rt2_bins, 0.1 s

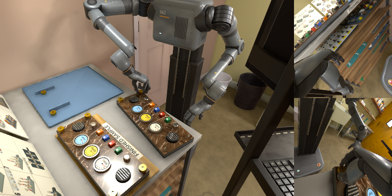R 370 -34 927, 1 0 -100, -60 80 -1, 18, tips 17 30 123, 25 66 124, 6 64 123, -14 43 56. L 252 250 781, 0 0 -100, -87 50 0, 80, tips 17 2 123, 28 -94 124, 6 -95 125, -17 -96 121. Base. Camera 1061 503 1533, -65 -47 -60, -59 81 1

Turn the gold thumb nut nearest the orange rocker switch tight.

0 128 128 128 128 128 99 247 128 128 128 128 128 128 128 128 128 128 128 128 128 128 128 128 128 128 42 128 128 128 128 128 128 128 128 128 128 128 128 128 128 128
